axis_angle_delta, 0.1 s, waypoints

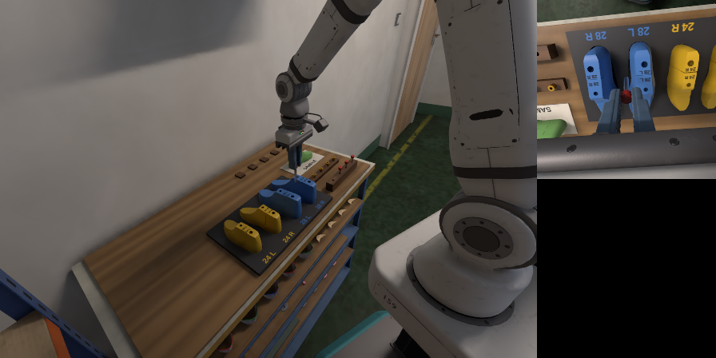R 132 -434 201, -1 0 -100, 94 35 -1, 12. Base. Camera 462 78 589, -34 -74 -58, -88 47 -8

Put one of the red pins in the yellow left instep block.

position: 6.2 1.0 0.2; rotation: -0.40 -0.90 0.19 0.4; gripper: 0.0
base: 0.0 0.0 0.0
